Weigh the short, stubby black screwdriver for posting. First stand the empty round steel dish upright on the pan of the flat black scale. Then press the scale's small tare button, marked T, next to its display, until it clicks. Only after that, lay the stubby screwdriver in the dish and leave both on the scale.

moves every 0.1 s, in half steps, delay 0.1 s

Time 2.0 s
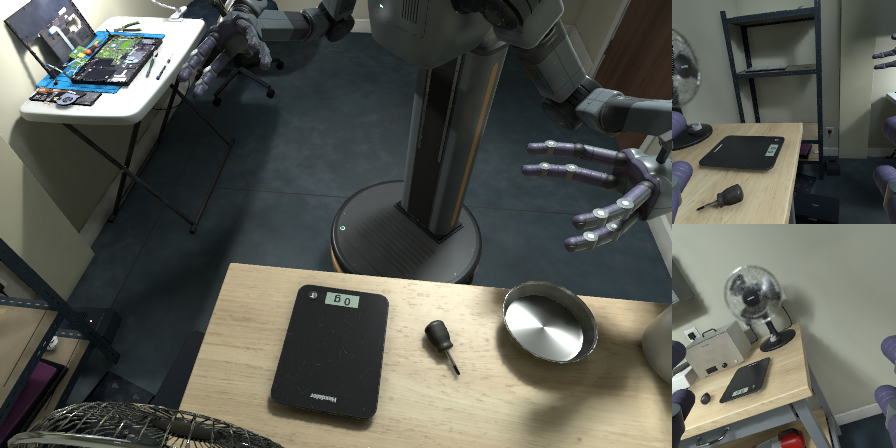C550 R441612452494507400409540508151t522413676i522587676m478587676r478413676e495655598 L582617365400507496497511599151t522588676i522412676m478412676r478588676e637649469

hold
Lt500502499i500498499m500498499r500502499
Lt500510494i500490495m500490495r500510495
Lt500520487i500480489m500480489r500520489
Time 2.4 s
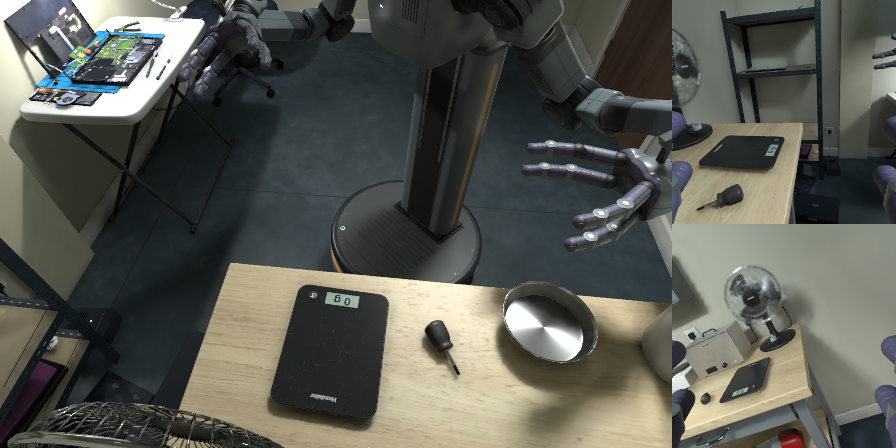C550 R441612452494507400409540508151t522413676i522587676m478587676r478413676e495655598 L582617365400507496497511599151t522589675i522412675m478412675r478588675e637649469

Lt500523483i500475485m500475485r500525485
Li500480487m500480487r500520487
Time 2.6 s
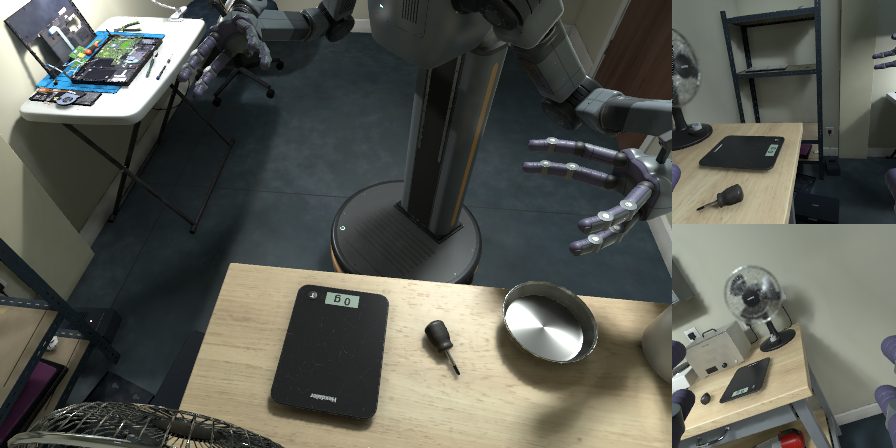C550 R441612452494507400409540508151t522413676i522587676m478587676r478413676e495655598 L582617365400507496497511599151t522606664i522396667m478396667r478604667e637649469

Lt500509492
Lt500503496
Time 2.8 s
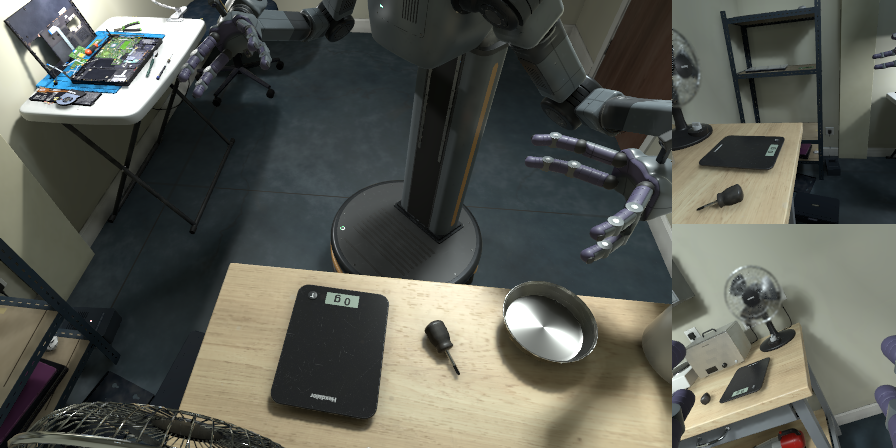C550 R441612452494507400409540508151t522413676i522587676m478587676r478413676e495655598 L582617365400507496497511599151t522613658i522386660m478386660r478614660e637649469

hold
Lt500498502i500500499m500500499r500500499
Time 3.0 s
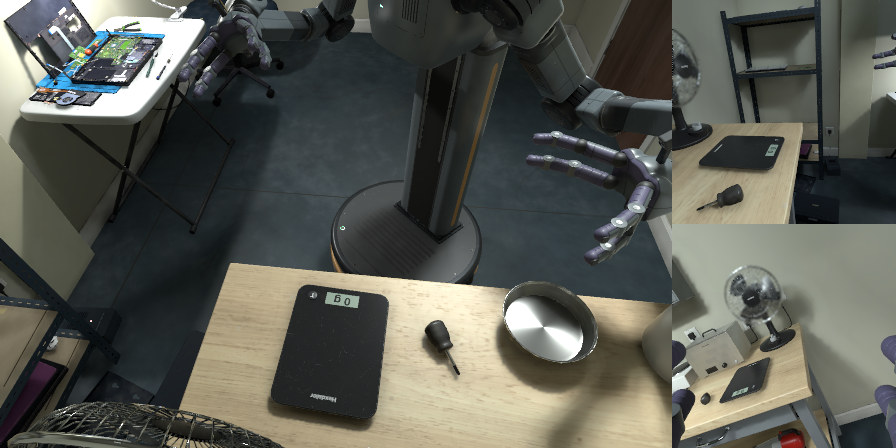C550 R441612452494507400409540508151t522413676i522587676m478587676r478413676e495655598 L582617365400507496497511599151t522614656i522384659m478384659r478616659e637649469

L497504492502498496500t500488511i500510505m500510505r500490505
L494510481506492489500i500513507m500513507r500487507
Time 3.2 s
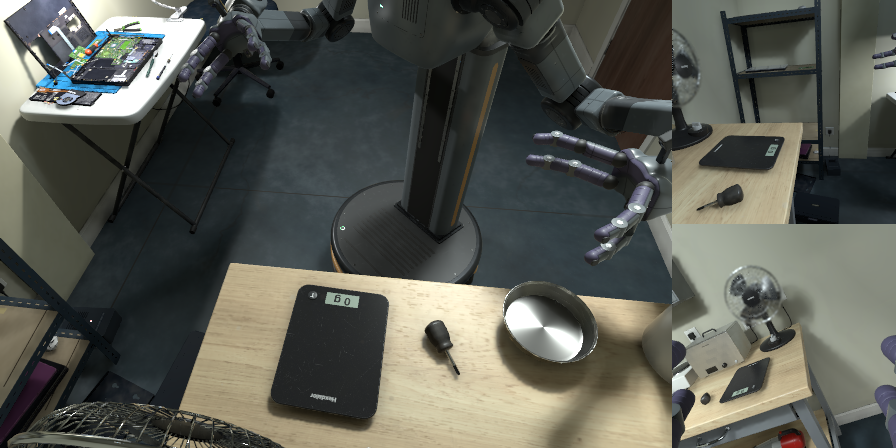C550 R441612452494507400409540508151t522413676i522587676m478587676r478413676e495655598 L582618364400508495496511599151t522611659i522387660m478387660r478613660e638649469

L489518469509486482500t500489509i500513508m500513508r500487508
L485524459510482476500t500498500i500507503m500507503r500493503
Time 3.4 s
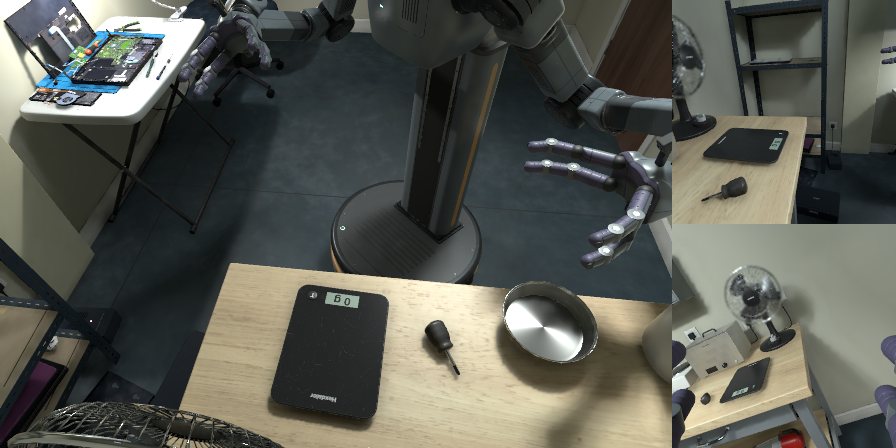C550 R441612452494507400409540508151t522413676i522587676m478587676r478413676e495655598 L581620361401514491492508599151t522603667i522396665m478396665r478604665e640647468

L486528452511480474500t500499501i500504503m500504503r500496503
L491530452512478472500t500498500i500507503m500507503r500493503
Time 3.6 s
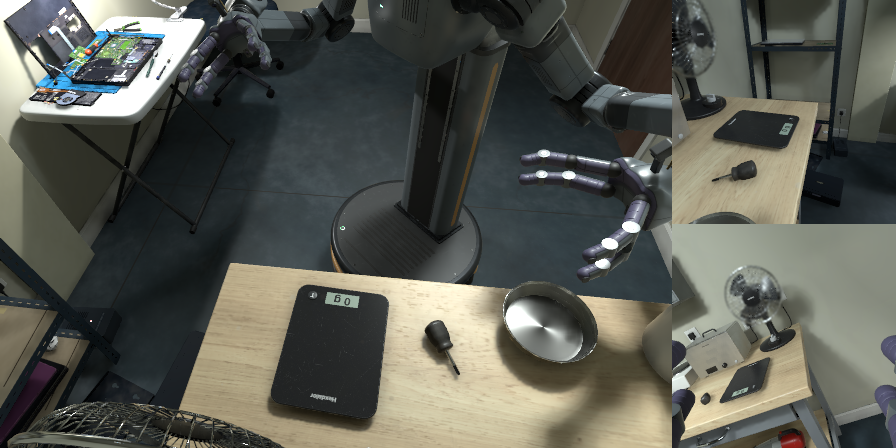C550 R441612452494507400409540508151t522413676i522587676m478587676r478413676e495655598 L579623355404524485486504599151t522602666i522399667m478399667r478601667e643645467

L494528456513478471500t500490504i500517507m500517507r500483507
L498526461515478472500t500499500i500502501m500502501r500498501
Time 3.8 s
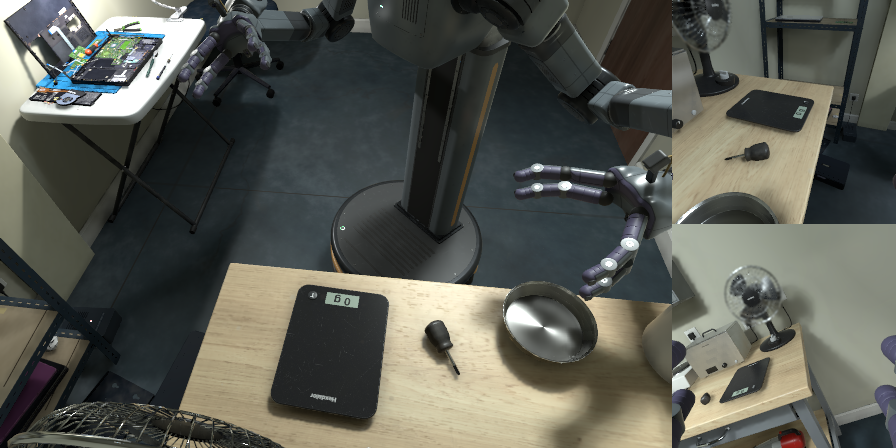C550 R441612452494507400409540508151t522413676i522587676m478587676r478413676e495655598 L579627350409535479478501598151t522599668i522405670m478405670r478595670e646641465

L504526466515478472500t500495502i500507503m500507503r500493503
L509526471513478471500t500500502i500495500m500495500r500505500
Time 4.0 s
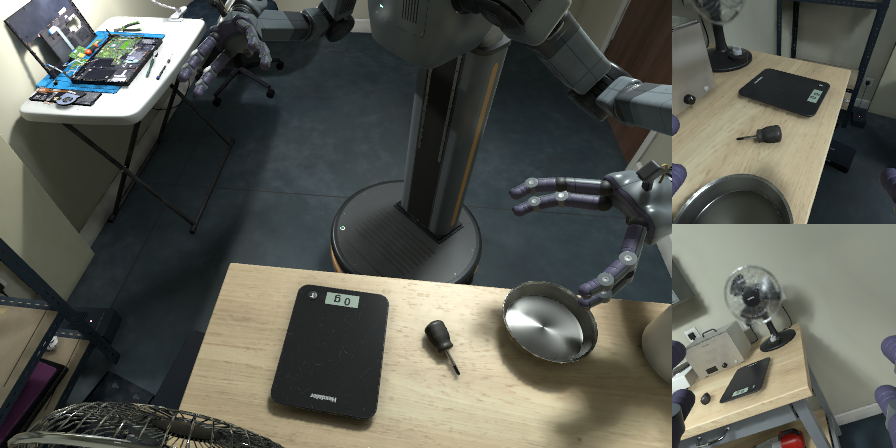C550 R441612452494507400409540508151t522413676i522587676m478587676r478413676e495655598 L579630347413543476473499596151t522597669i522408671m478408671r478592671e648639464

L511526474513478471500t500503499i500493497m500493497r500507497e512486486
L516526479512478472500t500505498e500500482
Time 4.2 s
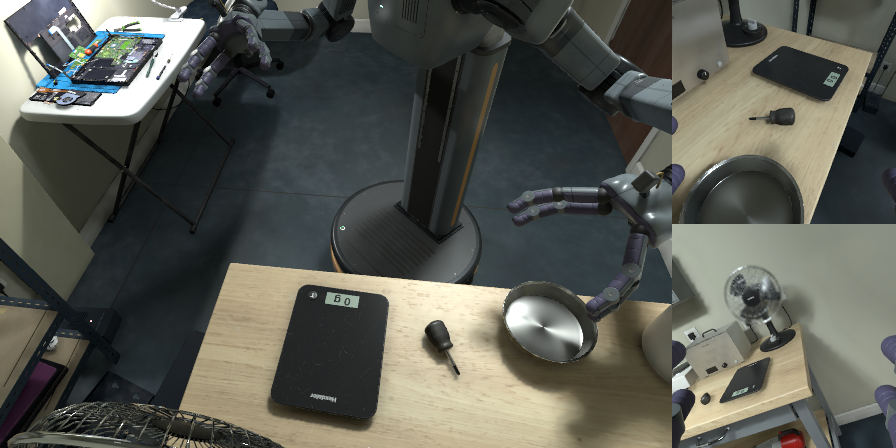C550 R441612452494507400409540508151t522413676i522587676m478587676r478413676e495655598 L580633344421554472465497594151t522596670i522407671m478407671r478593671e652635463

L521524482512478472500e497506480
L525522486513478471500e506494480
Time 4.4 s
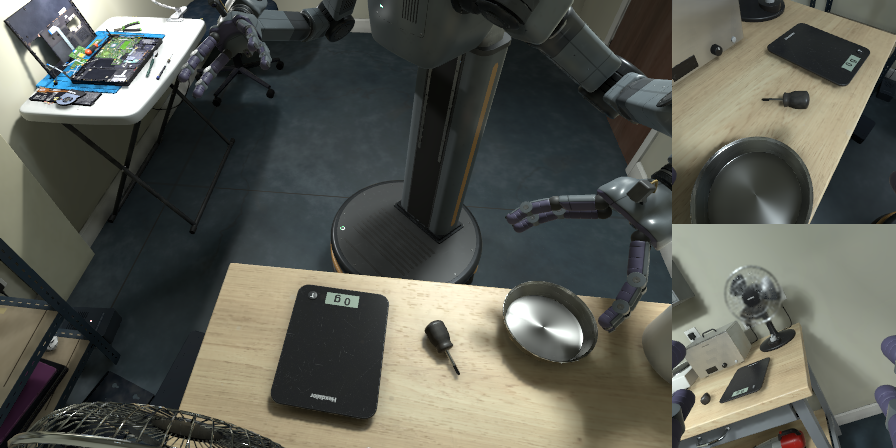C550 R441612452494507400409540508151t522413676i522587676m478587676r478413676e495655598 L583637341431565468455497589151t522600668i522401668m478401668r478599668e651635460

L527520491512480472500e508488484
L530520495511480474500i500499500m500499500r500501500e502494483
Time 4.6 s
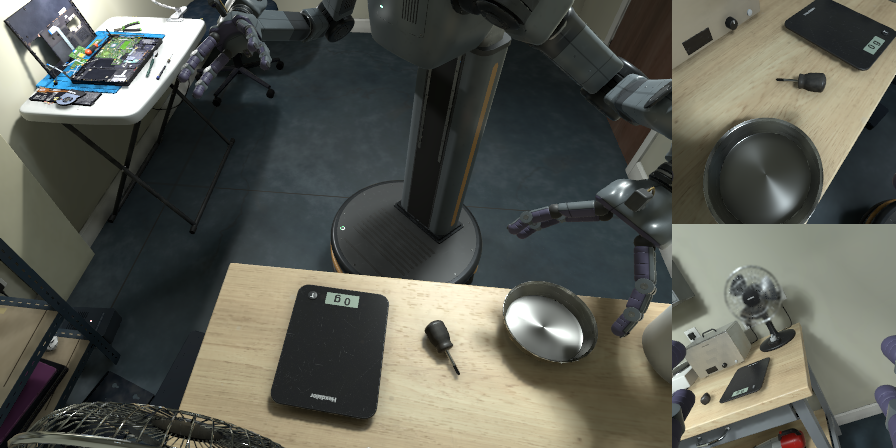C550 R441612452494507400409540508151t522413676i522587676m478587676r478413676e495655598 L587639340441573466448498585151t522601667i522400668m478400668r478600668e652634458

L529518497510484476500e501498485
L525516499509488482500
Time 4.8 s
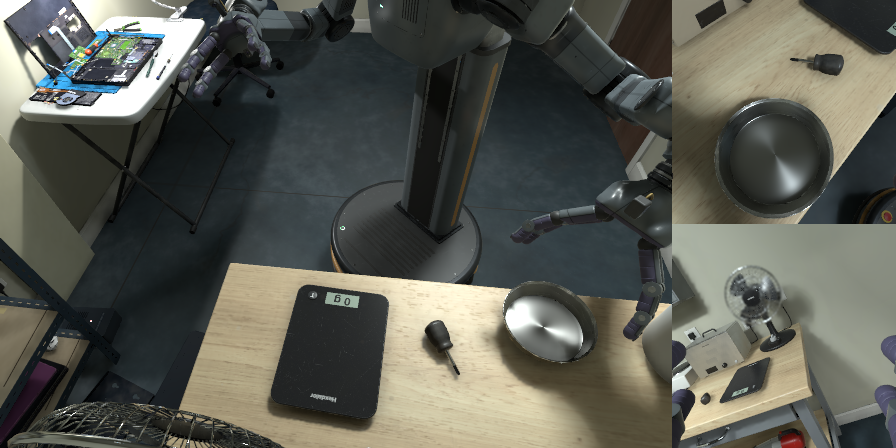C550 R441612452494507400409540508151t522413676i522587676m478587676r478413676e495655598 L590641339448578466443499582151t522601667i522399668m478399668r478601668e652634457

L518510500506492489500
hold
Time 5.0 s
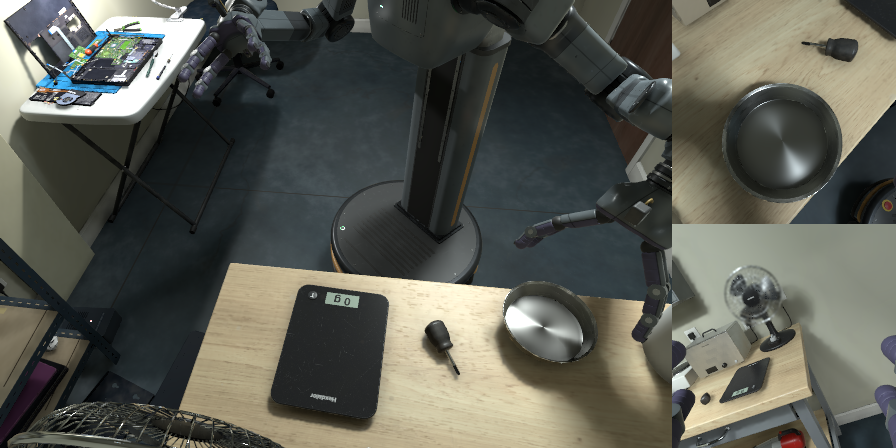C550 R441612452494507400409540508151t522413676i522587676m478587676r478413676e495655598 L593643339455582466440500580151t522601667i522399668m478399668r478601668e653633456

hold
hold
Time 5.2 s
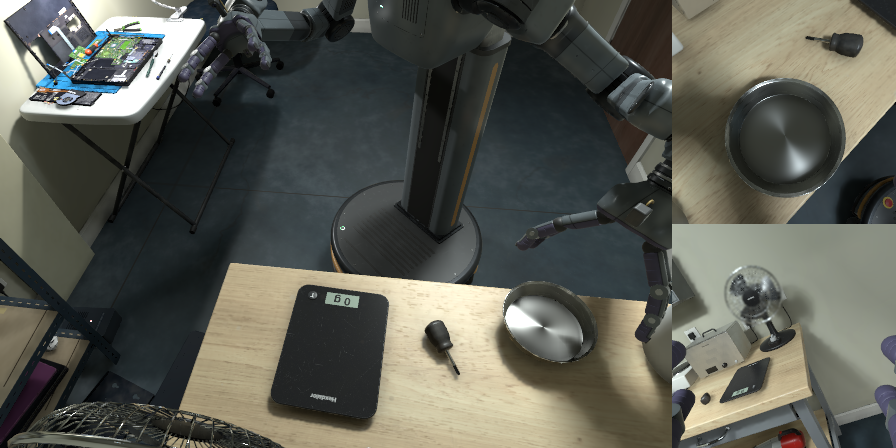C550 R441612452494507400409540508151t522413676i522587676m478587676r478413676e495655598 L593643339455583466440500580151t522601667i522399668m478399668r478601668e653633456

L498502499
L494516495501500498500
L489534492
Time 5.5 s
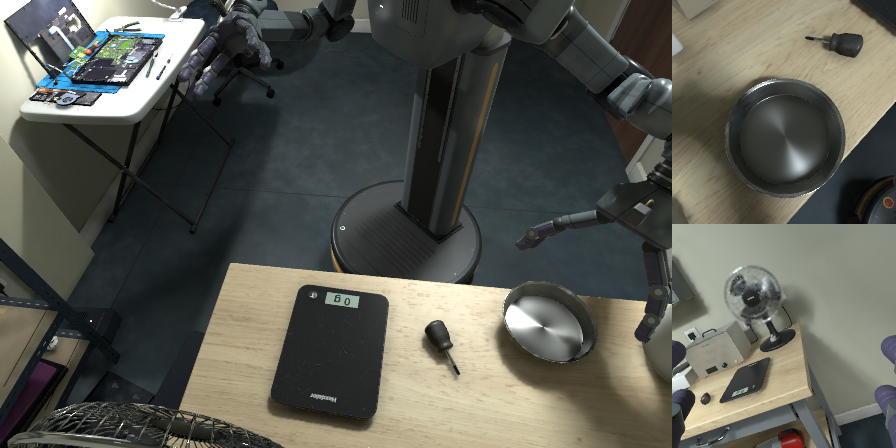C550 R441612452494507400409540508151t522413676i522587676m478587676r478413676e495655598 L593643339455583466440500580151t522601667i522399668m478399668r478601668e653633456

L481552488
L478564486
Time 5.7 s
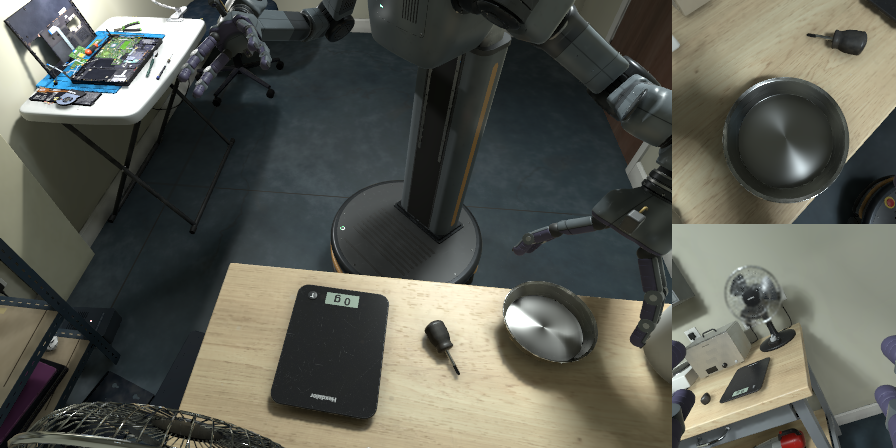C550 R441612452494507400409540508151t522413676i522587676m478587676r478413676e495655598 L591648338456583467440500580151t522601667i522399668m478399668r478601668e653633456

L478562486
L481554488e499502502
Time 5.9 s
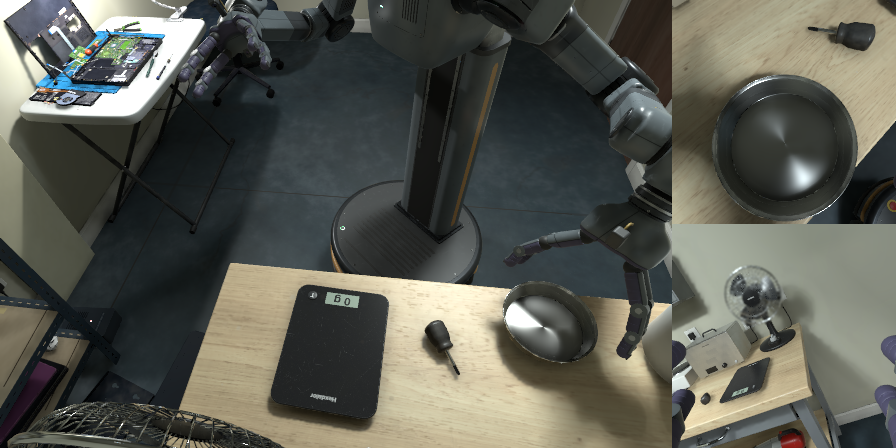C550 R441612452494507400409540508151t522413676i522587676m478587676r478413676e495655598 L589654337456583467440500580151t522601667i522399668m478399668r478601668e652634456

L487542491
L490530493
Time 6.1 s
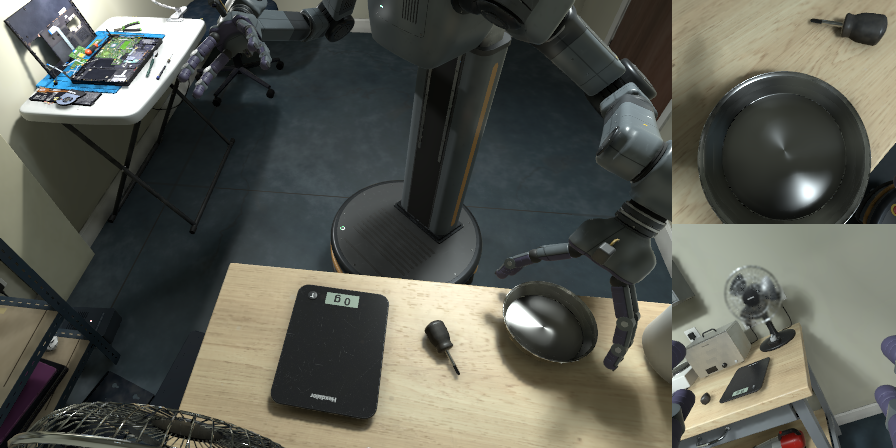C550 R441612452494507400409540508151t522413676i522587676m478587676r478413676e495655598 L587661335456583467440500580151t522601667i522399668m478399668r478601668e652634455

L493516496
hold
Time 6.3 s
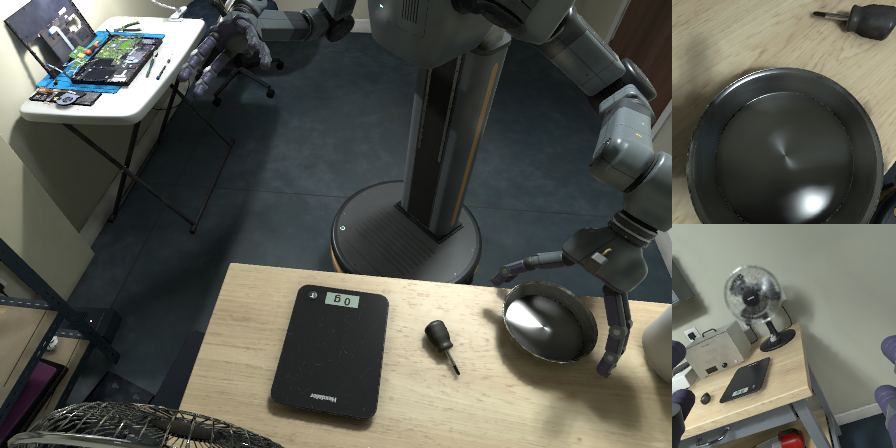C550 R441612452494507400409540508151t522413676i522587676m478587676r478413676e495655598 L586664334456583467440500580151t522601667i522399668m478399668r478601668e652634455

hold
hold
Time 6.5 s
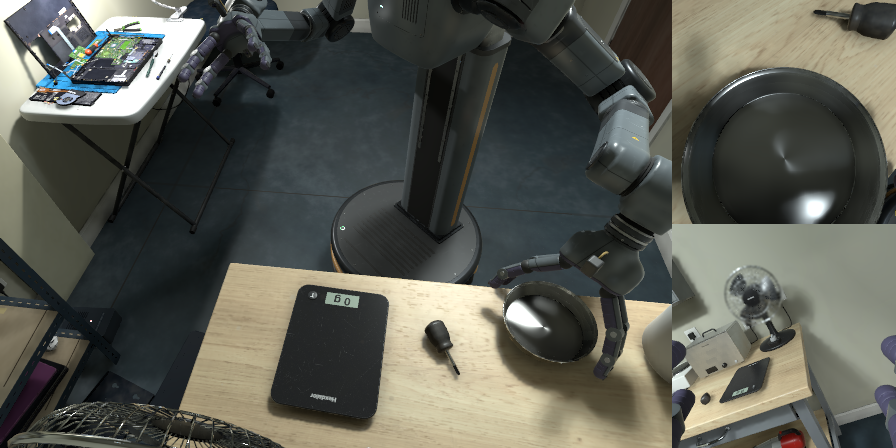C550 R441612452494507400409540508151t522413676i522587676m478587676r478413676e495655598 L585664334456583467440500580151t522601667i522399668m478399668r478601668e652635455

Lt500492506i500509506m500509506r500491506
Lt500489508i500513508m500513508r500487508
Lt500489507i500513507m500513507r500487507
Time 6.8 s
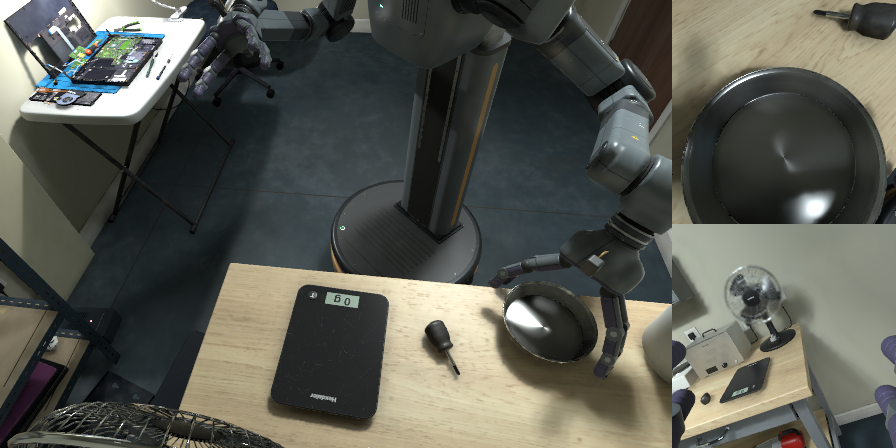C550 R441612452494507400409540508151t522413676i522587676m478587676r478413676e495655598 L586664334456583466440500580151t522597670i522402670m478402670r478598670e652635455

Lt500490504i500513504m500513504r500487504
Lt500492502i500512502m500512502r500488502
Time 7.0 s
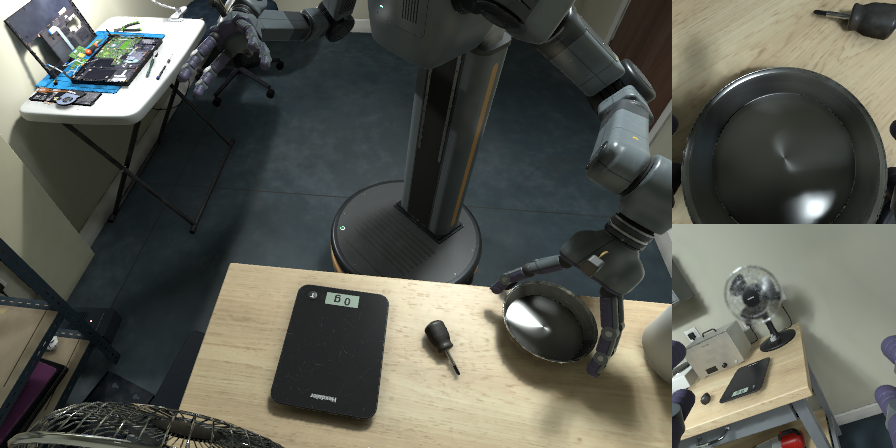C550 R441612452494507400409540508151t522413676i522587676m478587676r478413676e495655598 L585664334456583466440500580151t522590675i522411675m478411675r478589675e652635455

Li500512501m500512501r500488501
Lt500496500i500512500m500512500r500488500
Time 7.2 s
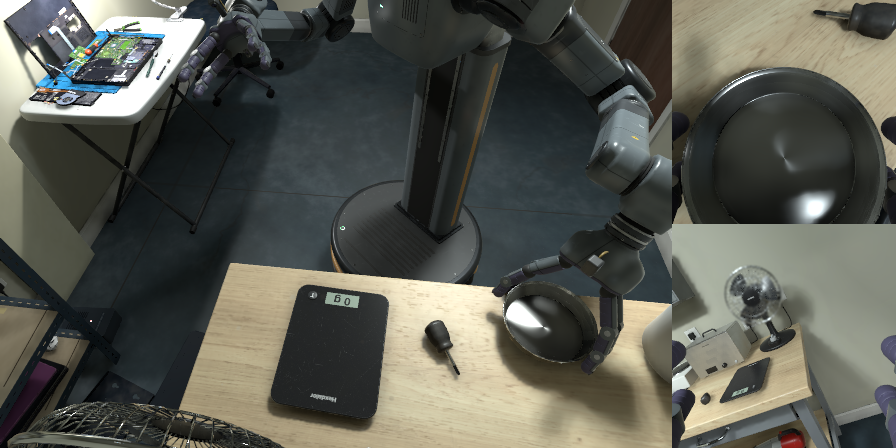C550 R441612452494507400409540508151t522413676i522587676m478587676r478413676e495655598 L586664334456583466440500580149t522585676i522417676m478417676r478583676e652635455

Lt500495500i500499500m500511500r500489500
Lt500491499m500511499r500502499
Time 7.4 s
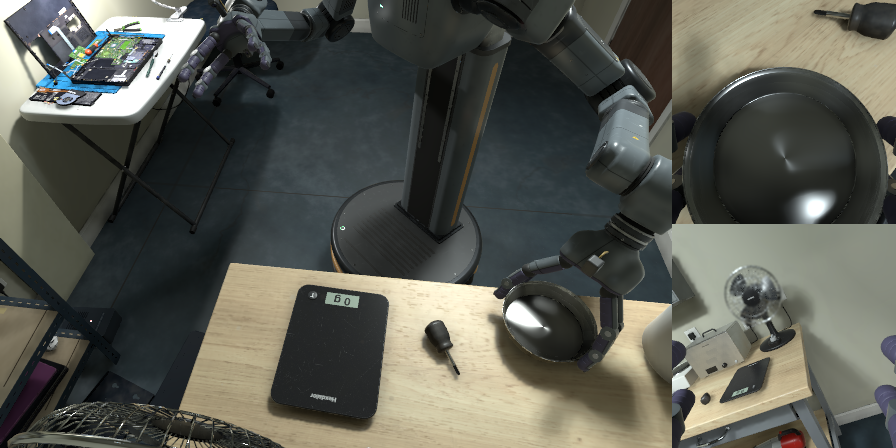C550 R441612452494507400409540508151t522413676i522587676m478587676r478413676e495655598 L586664334456583467440500580141t522582676i522422676m478427676r478575676e652635455

Lt500499501i500509502m500503501r500495501
Lt500492503i500523503m500516503r500483503
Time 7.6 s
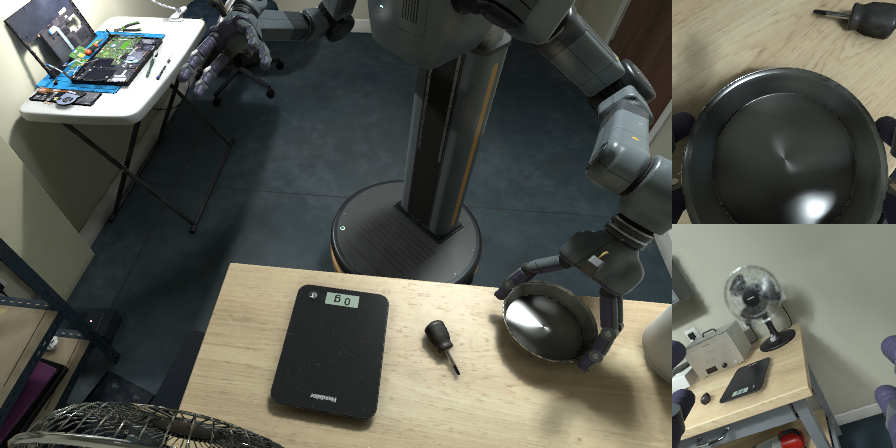C550 R441612452494507400409540508151t522413676i522587676m478587676r478413676e495655598 L585664334456583467440500580141t522580676i522419676m478428676r478574676e652635455

Lt500484505i500534503m500528503r500470503
L500490500t500480504i500532502m500530501r500468502
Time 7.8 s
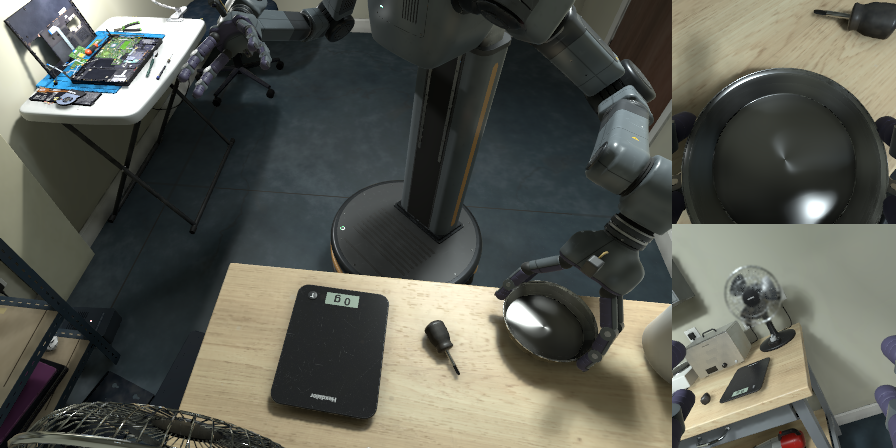C550 R441612452494507400409540508151t522413676i522587676m478587676r478413676e495655598 L586664334456583466440500580138t522580677i522424676m478430677r478574676e652635455

L500476500m500529501
L500460500
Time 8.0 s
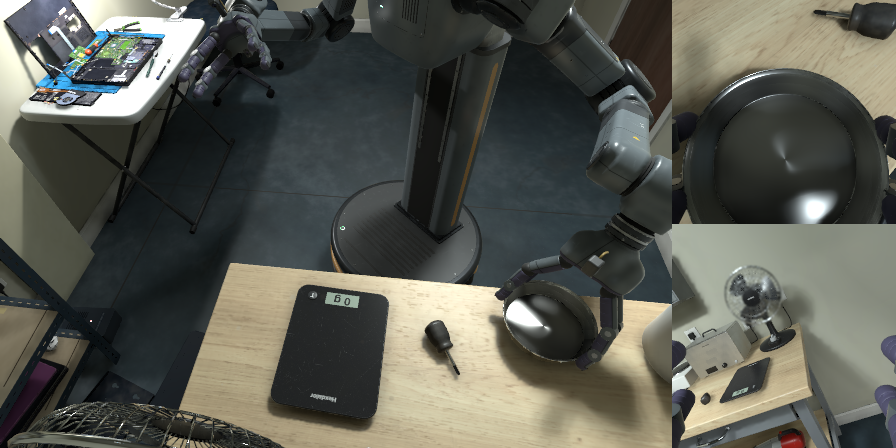C550 R441612452494507400409540508151t522413676i522587676m478587676r478413676e495655598 L586664334456583467440500580136t522579677i522424676m478431677r478573676e652635455

L499448502
L499448502
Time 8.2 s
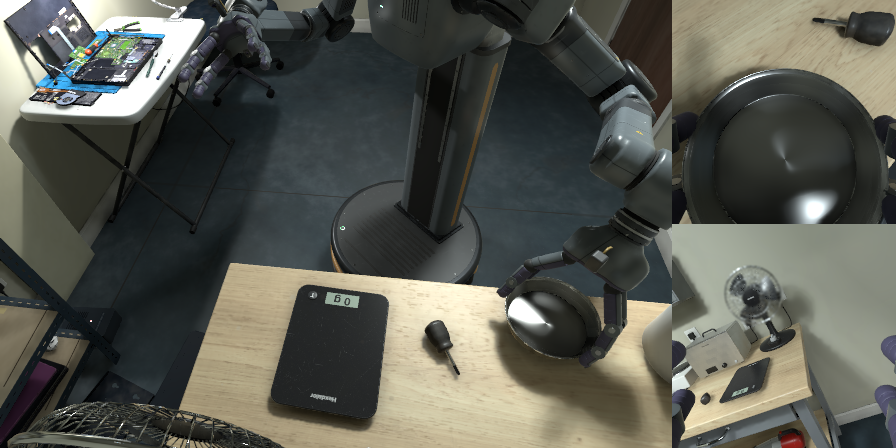C550 R441612452494507400409540508151t522413676i522587676m478587676r478413676e495655598 L586660334456583466440500580136t523579677i522424676m478431677r478573676e652634454

L500454500
L500468500
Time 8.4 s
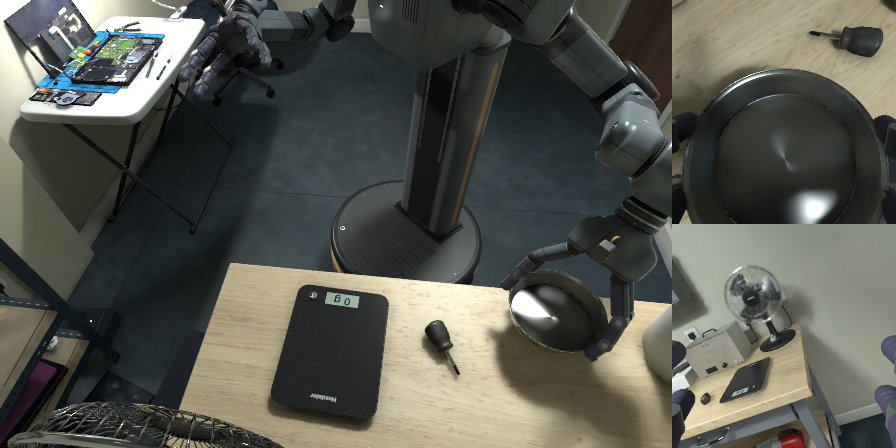C550 R441612452494507400409540508151t522413676i522587676m478587676r478413676e495655598 L586653334456583466440500580136t523579677i522424676m478431677r478573676e652634452

hold
hold
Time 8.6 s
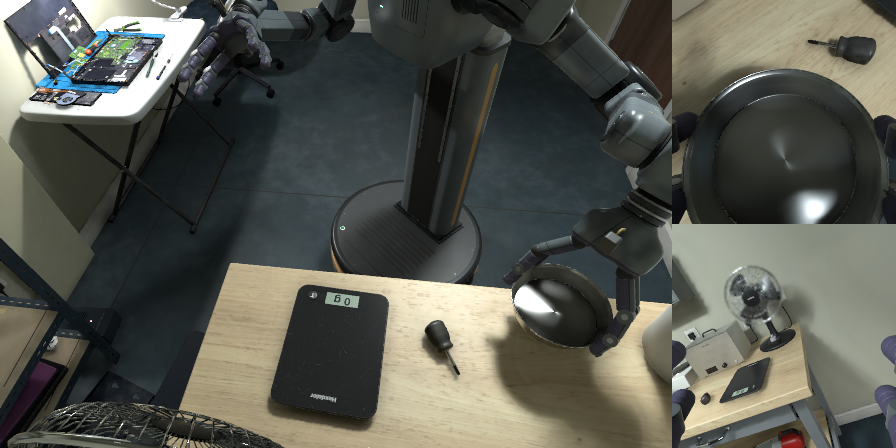C550 R441612452494507400409540508151t522413676i522587676m478587676r478413676e495655598 L585651334456583466440500580136t523579677i522424676m478431677r478573676e652633451

hold
L477490497500498500500e505492487
